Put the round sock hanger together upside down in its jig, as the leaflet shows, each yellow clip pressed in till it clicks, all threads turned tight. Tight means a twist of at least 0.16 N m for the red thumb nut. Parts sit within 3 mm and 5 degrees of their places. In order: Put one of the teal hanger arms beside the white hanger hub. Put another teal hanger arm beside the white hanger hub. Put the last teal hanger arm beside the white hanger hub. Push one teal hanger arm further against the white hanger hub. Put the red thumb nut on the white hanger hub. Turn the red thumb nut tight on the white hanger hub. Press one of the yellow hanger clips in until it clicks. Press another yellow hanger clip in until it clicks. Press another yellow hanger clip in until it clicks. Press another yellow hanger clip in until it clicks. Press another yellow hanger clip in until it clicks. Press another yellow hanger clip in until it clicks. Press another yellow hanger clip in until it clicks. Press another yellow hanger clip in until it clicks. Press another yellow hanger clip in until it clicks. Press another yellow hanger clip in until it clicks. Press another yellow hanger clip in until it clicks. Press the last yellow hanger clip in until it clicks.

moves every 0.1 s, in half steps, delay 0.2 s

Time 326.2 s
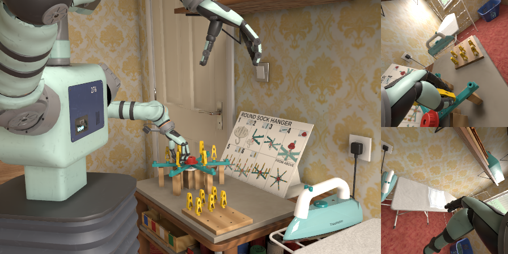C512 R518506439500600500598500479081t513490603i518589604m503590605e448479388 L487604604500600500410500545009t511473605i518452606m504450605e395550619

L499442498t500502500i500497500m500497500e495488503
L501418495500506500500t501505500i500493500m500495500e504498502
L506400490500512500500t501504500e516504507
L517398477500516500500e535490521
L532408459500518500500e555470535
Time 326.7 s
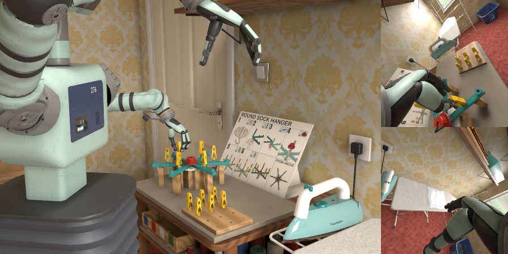C512 R518506439500600500598500479081t513490603i518589604m503590605e448479388 L488589604500600500412500547018t512477605i518446606m504445605e395548620

L548434438500518500500e577460541
L560464424498518501500
L563496418498518501500
L563522418499518498500
L561540421499518498500
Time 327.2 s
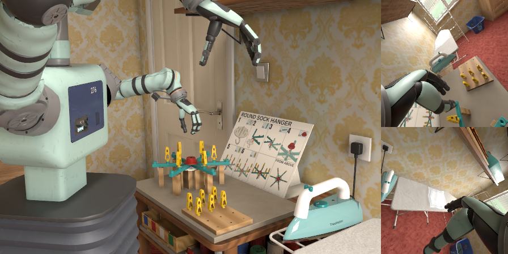C512 R518506439500600500598500479081t513490603i518589604m503590605e448479388 L499573589499600501421499561022t512478605i518443606m504444605e413541629

L556552424499518498500e598504502
L550564430499518498500
L547572436498518497500
L543580446498518497500e566570474
L537586451499518498500e552590466
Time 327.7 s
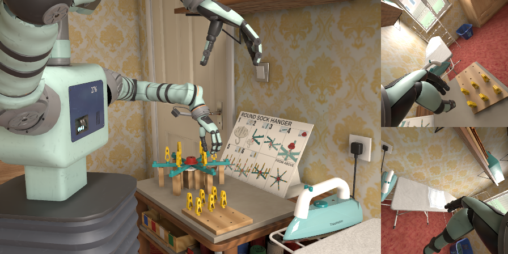C512 R518506439500600500598500479081t513490603i518589604m503590605e448479388 L515587568499600501433499574022t512478605i518443606m504444605e441539631

L527592459499518498500
L518596467499518498500
L509586479499514498500
L501572490499508498500
L498558497
